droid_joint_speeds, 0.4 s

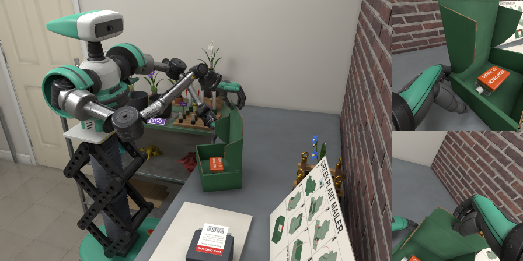R joints 77 14 -62 86 44 -68 33, 586 88 1144, 22 13 -97, 82 51 26, 13, tips 15 32 124, 21 60 125, 4 60 125, -13 58 122, -28 64 110. L joints 60 61 -88 105 19 -19 96, 517 140 895, 15 -55 -82, -99 -1 -17, 83, tips 15 2 124, 21 -96 126, 4 -96 125, -12 -96 122, -27 -94 107. Torso joints 330. Base. Camera 869 -1102 1650, -32 83 -45, 94 34 -4

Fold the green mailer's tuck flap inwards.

[0.00, 0.00, 0.00, 0.00, 0.00, 0.00, 0.00, 1.00, 0.000, 0.013, 0.000, 0.000, -0.015, 0.000, 0.000, -0.015, 0.000, 0.000, -0.012, 0.000, -0.001, -0.018, 0.000, 0.00, 0.00, 0.00, 0.00, 0.00, 0.00, 0.00, 0.14, 0.000, 0.000, 0.000, 0.000, 0.001, -0.003, 0.000, 0.000, 0.000, 0.000, 0.000, 0.000, 0.000, 0.000, 0.000, 0.000, 0.000, 0.000, 0.000]
